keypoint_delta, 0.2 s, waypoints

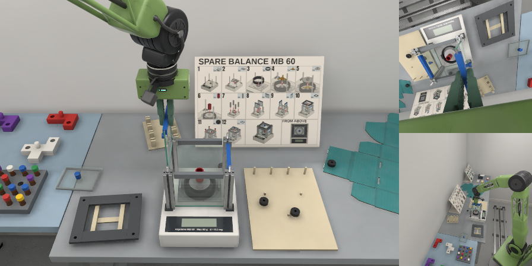R -84 526 668, 0 100 0, -100 0 2, 9. Base. Camera 814, -1 64 77, 100 1 0

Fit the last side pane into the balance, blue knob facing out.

R500512500491500500509500500
